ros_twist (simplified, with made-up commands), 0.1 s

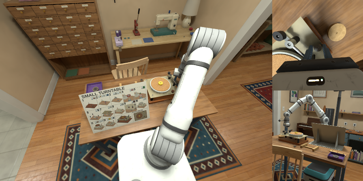R 535 -330 904, 1 -1 -100, -49 -87 0, 35. Base. Head -11 51. Camera -2 136 1546, 61 -11 -78, -18 -98 0

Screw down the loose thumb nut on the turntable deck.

twist: {linear: {x: 0.000, y: 0.000, z: 0.000}, angular: {x: 0.00, y: -0.01, z: 2.14}}
gripper: {position: 0.035}
cmd_vel: {linear: {x: 0.000, y: 0.000}, angular: {z: 0.00}}
head: {pan: 0.00, tilt: 0.00}
